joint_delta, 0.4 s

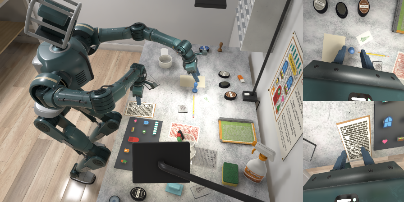R joints 108 17 -107 101 105 -76 -103, 413 -18 65, 0 1 -100, 4 -100 -1, 44. L joints 95 16 -91 47 -100 72 32, 707 159 115, 42 0 -91, 0 -100 0, 44. Torso joints 262. Base. Camera 663 -948 1086, -13 67 -73, 98 18 -2

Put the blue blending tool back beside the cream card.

R500499499501498500501500 L483504495509492483510500 B500500500
